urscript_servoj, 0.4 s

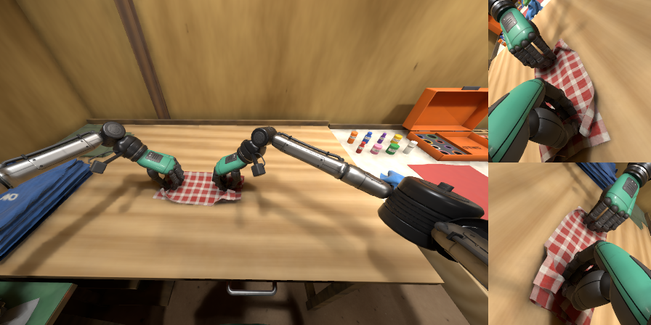R joints 76 22 -72 82 89 -64 -38, 519 55 837, 0 2 -100, 2 100 2, 3, tips 16 42 121, 21 58 123, 4 62 124, -12 60 122, -28 62 110. L joints 79 58 -76 81 117 -73 -76, 525 251 835, 0 -2 -100, 2 100 -2, 5, tips 16 -40 121, 20 -59 123, 4 -62 124, -13 -60 122, -28 -62 109. Torso joints 206. Base. Head 0 32. Camera 165 0 1262, 75 0 -66, 0 -100 0
servoj([1.3213, 0.3883, -1.2513, 1.4246, 1.5539, -1.1091, -0.6693]) # right
rq_move(248) # right
set_thumb([0.016, 0.042, 0.121]) # right
set_index([0.021, 0.058, 0.123]) # right
set_middle([0.004, 0.062, 0.124]) # right
set_ring([-0.012, 0.060, 0.122]) # right
set_little([-0.028, 0.062, 0.110]) # right
servoj([1.3811, 1.0156, -1.3269, 1.4168, 2.0381, -1.2716, -1.3296]) # left
rq_move(241) # left
set_thumb([0.016, -0.040, 0.121]) # left
set_index([0.020, -0.059, 0.123]) # left
set_middle([0.004, -0.062, 0.124]) # left
set_ring([-0.013, -0.060, 0.122]) # left
set_little([-0.028, -0.062, 0.109]) # left
set_torso([0.206])
set_base([0.000, 0.000, 0.0000])
set_head([0.0014, 0.5514])

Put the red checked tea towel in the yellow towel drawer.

servoj([1.3225, 0.3776, -1.2530, 1.4176, 1.5497, -1.1072, -0.6652]) # right
rq_move(255) # right
set_thumb([0.016, 0.046, 0.120]) # right
set_index([0.021, 0.054, 0.123]) # right
set_middle([0.004, 0.059, 0.124]) # right
set_ring([-0.012, 0.058, 0.122]) # right
set_little([-0.028, 0.060, 0.110]) # right
servoj([1.3807, 1.0086, -1.3268, 1.4207, 2.0333, -1.2665, -1.3195]) # left
rq_move(255) # left
set_thumb([0.017, -0.049, 0.118]) # left
set_index([0.020, -0.053, 0.122]) # left
set_middle([0.004, -0.059, 0.123]) # left
set_ring([-0.013, -0.058, 0.122]) # left
set_little([-0.028, -0.061, 0.109]) # left
set_base([0.000, 0.000, -0.0001])
set_head([-0.0002, 0.5528])
